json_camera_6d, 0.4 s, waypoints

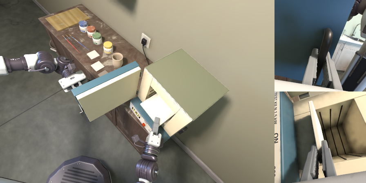R 96 124 672, 25 -82 52, 11 -50 -86, 9. L -226 32 615, 62 71 -34, -78 49 -39, 13. Camera 798, 11 -50 -86
{"right": {"position": [0.096, 0.124, 0.672], "rotation": [-0.962, -0.273, 0.032, 0.115, -0.504, -0.856], "gripper": 0.009}, "left": {"position": [-0.226, 0.032, 0.615], "rotation": [0.108, -0.503, -0.857, -0.780, 0.492, -0.387], "gripper": 0.013}}

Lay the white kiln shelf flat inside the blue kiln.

{"right": {"position": [0.099, 0.126, 0.681], "rotation": [-0.962, -0.273, 0.033, 0.110, -0.493, -0.863], "gripper": 0.000}, "left": {"position": [-0.228, 0.032, 0.617], "rotation": [0.108, -0.503, -0.857, -0.768, 0.505, -0.393], "gripper": 0.000}}
